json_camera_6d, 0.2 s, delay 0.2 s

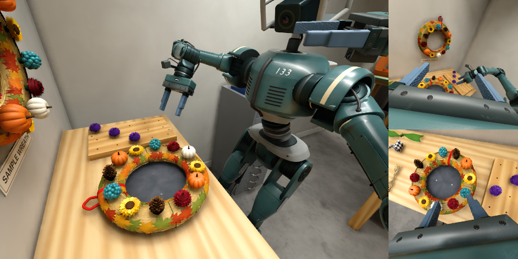R -87 -72 642, -34 94 2, -84 -32 45, 63. L 199 -172 311, -95 -14 27, 30 -57 76, 110. Base. Camera 473, 5 -86 -51
{"right": {"position": [-0.087, -0.072, 0.642], "rotation": [-0.426, -0.139, -0.894, -0.837, -0.316, 0.448], "gripper": 0.063}, "left": {"position": [0.199, -0.172, 0.311], "rotation": [-0.050, -0.808, -0.588, 0.298, -0.574, 0.763], "gripper": 0.110}, "base": [0.000, 0.000, 0.000]}

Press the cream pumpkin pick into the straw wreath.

{"right": {"position": [-0.145, -0.105, 0.673], "rotation": [-0.425, -0.140, -0.894, -0.837, -0.316, 0.447], "gripper": 0.063}, "left": {"position": [0.198, -0.172, 0.312], "rotation": [-0.050, -0.808, -0.587, 0.298, -0.573, 0.763], "gripper": 0.110}, "base": [0.000, 0.000, 0.000]}
